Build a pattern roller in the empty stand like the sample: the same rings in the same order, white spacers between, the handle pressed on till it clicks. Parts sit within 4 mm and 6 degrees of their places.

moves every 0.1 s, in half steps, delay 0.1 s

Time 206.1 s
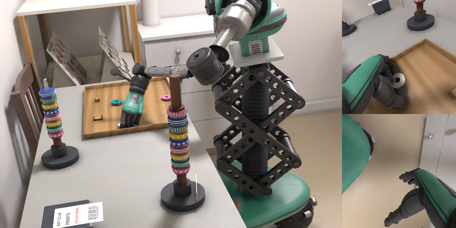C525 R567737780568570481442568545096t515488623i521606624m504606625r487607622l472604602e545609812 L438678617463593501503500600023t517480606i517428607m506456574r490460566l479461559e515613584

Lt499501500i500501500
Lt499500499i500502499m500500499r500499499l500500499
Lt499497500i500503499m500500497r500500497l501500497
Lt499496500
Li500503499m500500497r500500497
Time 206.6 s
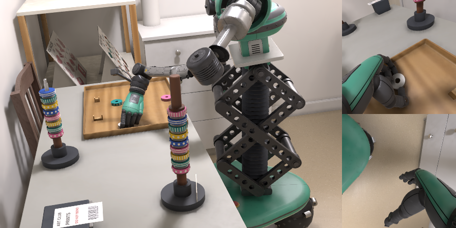C525 R567737780569570481442568545096t515488623i521606624m504606625r487607622l472604602e545609812 L438678617463593501503500600021t518479606i517430607m506456572r490460564l479461558e515613584

Lt499496499i501505499m500500497r500500497l501500497
Lt499496499m500500497r500500497
L501502496m500500497r500500497
L500482494m500500497r500500497l500500498
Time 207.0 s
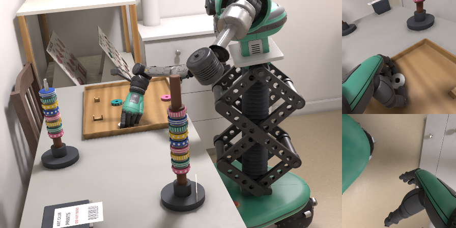C525 R567737780569570481442568545096t515488623i521606624m504606625r487607622l472604602e545609812 L438678617463593501503500600020t518478606i517430607m507456569r490460561l480461555e515613584

L495456490500502500500
L483426475500506500500m500500497r500499498l500499498
L475410460500510500500
L467404447500510500500m500500497r500499498l500499499e511448466
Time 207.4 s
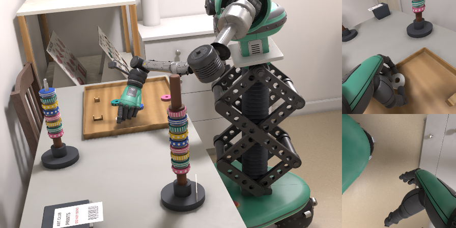C525 R567737780569570481442568545096t515488623i521606624m504606625r487607622l472604602e545609812 L436668613464593502505500600019t517477606i517430608m507456565r491460558l479460552e515610582

L462406441500512500500e511446468
L459408438500514500500
L459408438500514500500t500497499m500499499r499499499l500499499
L459406438500512500500
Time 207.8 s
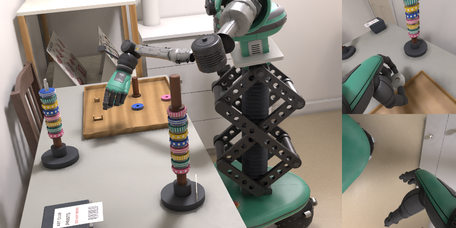C525 R567737780569570481442568545096t515488623i521606624m504606625r487607622l472604602e545609812 L428649602464593505514500599019t517477606i517430608m507456563r491459557l479460552e518600575

L459408438500512500500
L460408436499514502500r500498499l500499500
L461408439499514502500
L462408437500514500500
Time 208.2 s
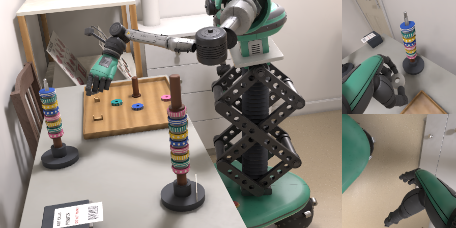C525 R567737780569570481442568545096t515488623i521606624m504606625r487607622l472604602e545609812 L420631589465593509523500597020t517477606i517430608m507455563r490458556l478458551e519593572

L461410439500512500500e489470501
L458412436499512502500
L455418433497512501500
L451436425498510499500
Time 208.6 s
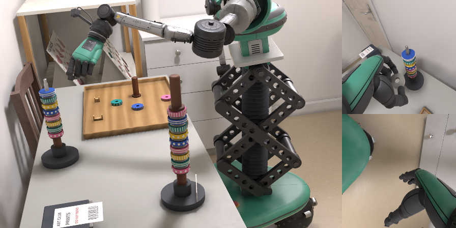C525 R567737780569570481442568545096t515488623i521606624m504606625r487607622l472604602e545608812 L411612577466593512532500595020t517477606i517430608m507455563r490457556l478458551e518587572

L446452419500506500500
L453476430499504502500
L465492446
L480500470
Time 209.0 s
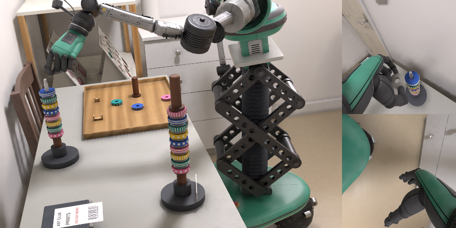C525 R567737780569570481442568545096t515488623i521606624m504606625r487607622l472604602e545609812 L401604562467593514537499593020t517477606i517430608m507455563r490457556l478458551e510584577

hold
hold
hold
hold
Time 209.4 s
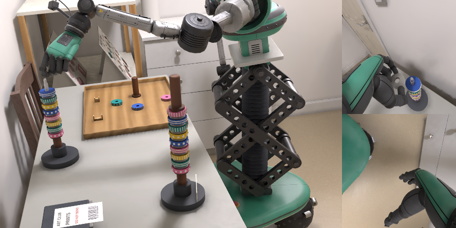C525 R567737780569570481442568545096t515488623i521606624m504606625r487607622l472604602e545609812 L400604560466593513536500593020t517477606i517430608m507455563r490457556l478458551e508584578

L479502508
L459504516
L453506521
L463510515
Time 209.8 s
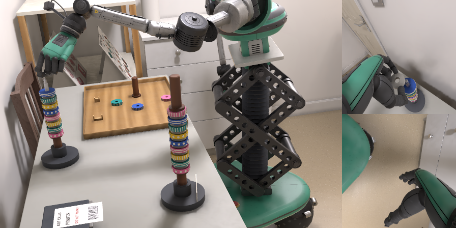C525 R567737780569570481442568545096t515488623i521606624m504606625r487607622l472604602e545609812 L395605562466593513536500593020t517477606i517430608m507455563r490457556l478458551e504583582

L479516508500500500500
L493522502
L501528498
L501534498
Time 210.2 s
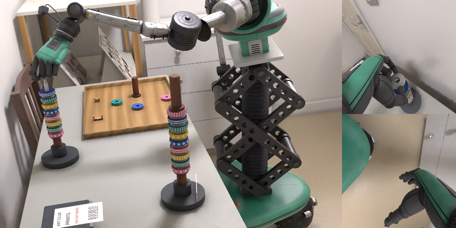C525 R567737780569570481442568545096t515488623i521606624m504606625r487607622l472604602e545609812 L391608563466593513536500593020t517477606i517430608m507455563r490457556l478458551e500583586

L500536500
L500536500
L502528501t501497500
L503522499
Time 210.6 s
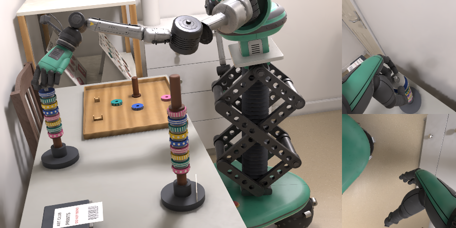C525 R567737780569570481442568545096t515488623i521606624m504606625r487607622l472604602e545609812 L391616563466593513536500593020t517477606i517430608m507455563r490457556l478458551e501587585

L500510500
hold
hold
hold
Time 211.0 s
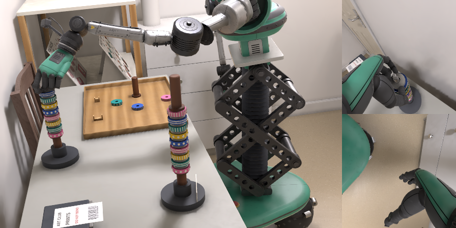C525 R567737780569570481442568545096t515488623i521606624m504606625r487607622l472604602e545609812 L391618563466593513536500593020t518478607i517430608m507455563r490457556l478458551e501588585

Lt500497500i500504500
Lt501502507i498497510m500500502r500500501
Lt499513515i497481517m500501505r500502502l501501501
Lt495525516i497470515m500501506r500502506l501502503
Lt497527510i498469509m500502508r500501506l501502506
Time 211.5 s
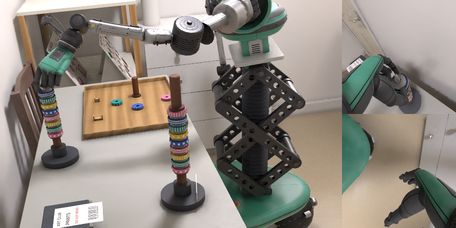C525 R567737780568571481442568545096t515488623i521606624m504606625r487607622l472604602e545609812 L391615563465593513537501593030t518485618i516424620m507456566r490458557l478459552e501587585

Lt499522502i501482501m500501507r500501505l500501504
Lt500512499i501494499
Li501496499m500499503r500500502l500500502
Lr500500502
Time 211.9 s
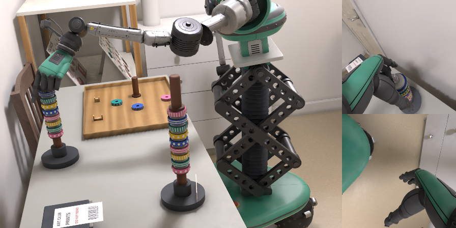C525 R567737780569570481442568545096t515488623i521606624m504606625r487607622l472604602e545609812 L391618563466593513536500593069t515511623i515398625m507457573r490460563l478460556e501588585

hold
Li500501500r500501502l500501502
L517500493t500494501i500508501e519496481
L544496483t500488501i500512501
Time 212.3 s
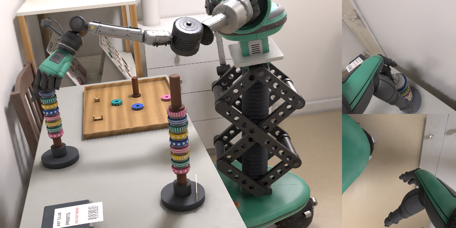C525 R567737780569570481442568545096t515488623i521606624m504606625r487607622l472604602e545609812 L391618563466593513537500593070t515512623i515397625m507456575r490460565l478461559e501588585

L576492474t500485501i500510500
L595490474500504500500t500487500
L593494492500512500500t500488500i500507499
L573500520501522498500t500494500i500504500
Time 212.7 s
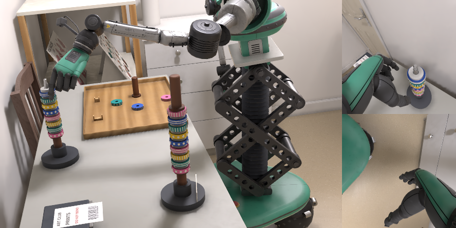C525 R567737780569570481442568545096t515488623i521606624m504606625r487607622l472604602e545609812 L406616558466593513538501593048t515495624i515410625m507456575r490460566l478461559e514588574

L546506553501530498500t500494500i500505500
L523510579501538498500t500499500i500501500
L509514594501540498500t500496500i500505500m500500499r500499499l501499499
L504514596503542499500t500499500i500503500m499500500r500499500l501500500
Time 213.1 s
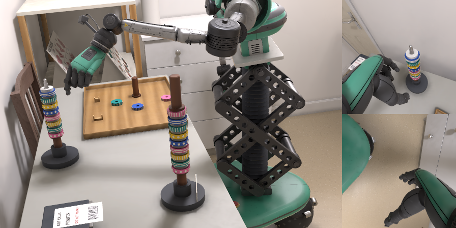C525 R567737780569570481442568545096t515488623i521606624m504606625r487607622l472604602e545609812 L415618570470593520557501582039t515489624i515415625m507456575r490460566l478461559e527586567

L504514596502542501500t500498500i500503500m500500499
L504514596500542500500t500501500m500501500r500500501l500500501e503498499
L504516596500540500500
L505514594500540500500t500501500
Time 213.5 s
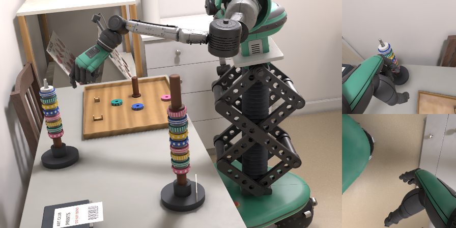C525 R567737780569570481442568545096t515488623i521606624m504606625r487607622l472604602e545609812 L416621590477593528578500563036t515488624i515418625m506457574r490459566l479461560e529586567

L510518592501540498500
L515520589501542498500m500499500
L520524587502542501500
L525526586502540501500
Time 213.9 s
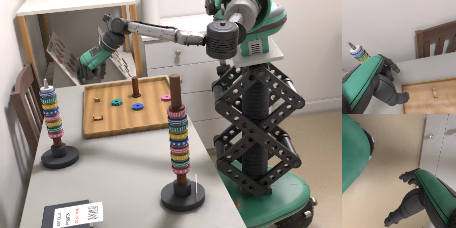C525 R567737780569570481442568545096t515488623i521606624m504606625r487607622l472604602e545609812 L419625609487593533593500538036t515489624i515418625m506457574r490459566l479461560e527588568

L530528583500540500500
L533530580500540500500
L538534578500540500500
L543536575500542500500
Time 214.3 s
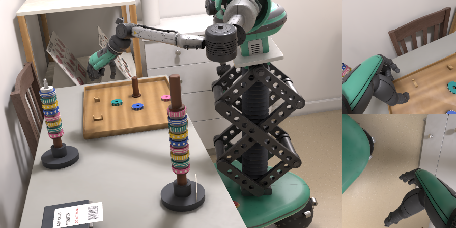C525 R567737780569570481442568545096t515488623i521606624m504606625r487607622l472604602e545609812 L426631626496593536599500511037t515489624i515418625m506456574r490459566l479461560e527590568

L550538573501542498500
L553540570501540498500
L557542569500540500500e499508502
L561544566500540500500e499508502
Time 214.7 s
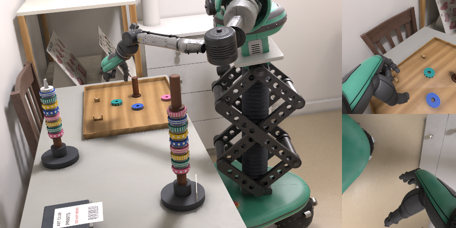C525 R567737780569570481442568545096t515488623i521606624m504606625r487607622l472604602e545609812 L436639640507593535598499482037t515489624i515418625m506456574r490459566l479461560e526592569

L566546563500540500500e501510503
L570550563503540499500e501514503
L573552560501542498500
L576554558500542500500
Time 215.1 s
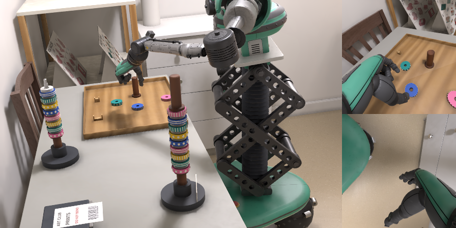C525 R567737780569570481442568545096t515488623i521606624m504606625r487607622l472604602e545608812 L450648653516593532589500455037t515489624i515418625m506456574r490459566l479461560e527594569

L577552561500540500500
L577552561500540500500
L576552558500540500500
L576552558500540500500
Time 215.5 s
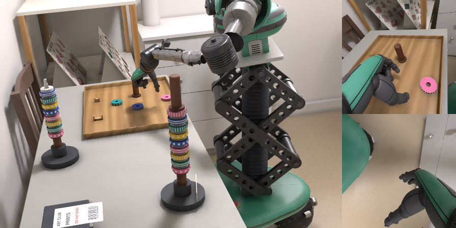C525 R567737780569570481442568545096t515488623i521606624m504606625r487607622l472604602e545609812 L466659665525593526573500431037t515489624i515418625m506456574r490459566l479461560e526599571

L564544550501534498500
L550532540501526498500
L529518522500514500500
L512508508500506500500
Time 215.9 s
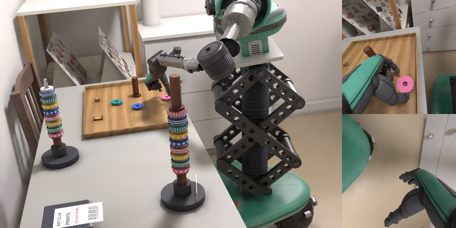C525 R567737780569570481442568545096t515488623i521606624m504606625r487607622l472604602e545609812 L479667674530593520556500417037t515489624i515418625m506456574r490459566l479461560e523606575

L502502501
hold
hold
L499516497t500496500i500504500
L497530495499500502500t500495500i500505500
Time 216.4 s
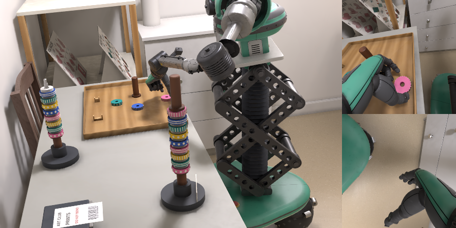C525 R567737780569570481442568545096t515488623i521606624m504606625r487607622l472604602e545609812 L479668675530593520555500417037t515489624i515418625m506456574r490459566l479461560e523607575

L499532497i500505500
L498520499t500496500i500505500
Lt500496500i500505500
L501506498i500505500
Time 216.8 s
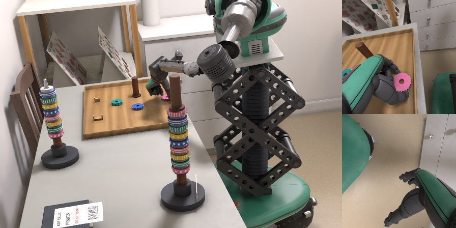C525 R567737780569570481442568545096t515488623i521606624m504606625r487607622l472604602e545609812 L479673674530593519555500417030t516485624i515424625m506456574r490459566l479461560e523608576

Li500505500
L501502498t499495500i500505500
L497484497500498500500t499496499i500504499r500500499l500500499
L490460492502494501500t499492499i500507499m500500497r500500497l500500497
L468442481502484501500t500494499i500506499
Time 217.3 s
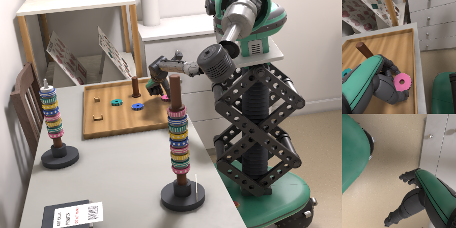C525 R567737780569570481442568545096t515488623i521606624m504606625r487607622l472604602e545609812 L479672674530593519555500417027t515484625i515427626m506456574r490459566l479461560e523608576

L449440469500474500500t501492499i501507499m500500497r500500497
L433448461500464500500t501492499i501508499m500500497r500500497l501499498
L426454457500462500500m500500497l501499498e502470488
L422456456500460500500m500500497r500500497l501499498
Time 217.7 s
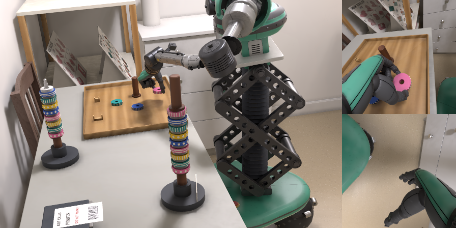C525 R567737780569570481442568545096t515488623i521606624m504606625r487607622l472604602e545609812 L469661669526593524568500427027t516483624i515427626m506456570r490460562l479461557e524603573

L422454456500460500500i500507499m500500497r500500497l500500498
L426456457502460501500t500495500i500505499r499499498l500499498
L424456456500460500500m500500499l500500499
L426456455500460500500m500500501r500499501
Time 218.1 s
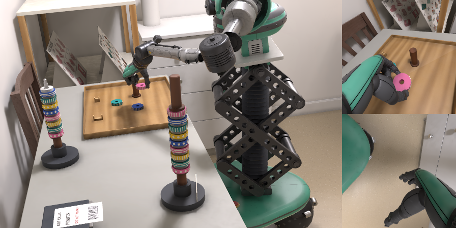C525 R567737780569570481442568545096t515488623i521606624m504606625r487607622l472604602e545609812 L453652660518593531586500449027t516483624i515427626m506456567r490459559l479460554e524598572

L429456454500460500500l500500501
L434458451499460502500
L436456450499460502500
L442456445500460500500
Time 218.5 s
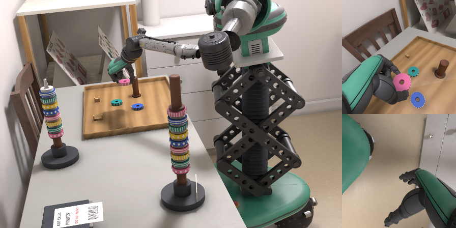C525 R567737780569570481442568545096t515488623i521606624m504606625r487607622l472604602e545609812 L438644651509593535597500475027t515483625i515427625m506456568r490458560l479459554e522597572

L445456442500460500500
L451456438500460500500
L455456437499460502500
L458456434499460502500
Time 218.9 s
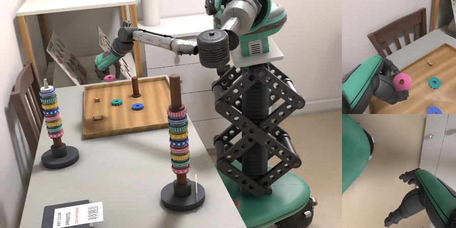C525 R567737780569570481442568545096t515488623i521606624m504606625r487607622l472604602e545609812 L426635639499593536600500502027t515483625i515427625m506456568r490458560l478459554e521595572

L463458433500460500500
L467456428500460500500e494482498
L472458426500460500500e497480497
L477456423500460500500
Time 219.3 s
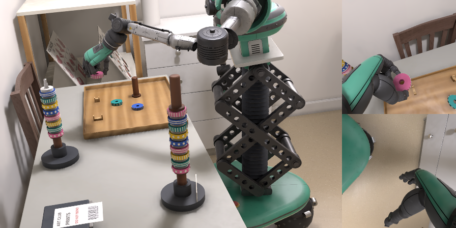C525 R567737780569570481442568545096t515488623i521606624m504606625r487607622l472604602e545609812 L418626626489593535595500530027t515483625i515427625m506456568r490458560l478459554e520592572

L482456420500460500500
L485456417498460499500
L488458414498460499500
L490456415500460500500
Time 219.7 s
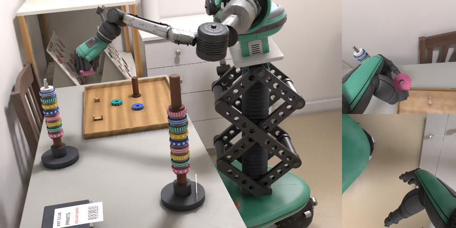C525 R567737780569570481442568545096t515488623i521606624m504606625r487607622l472604602e545609812 L413617609480593530583500556027t515483625i515427625m506456568r490458560l478459554e520589571

L492458413500460500500
L492458413500460500500
L491458413500460500500
L487456410500460500500
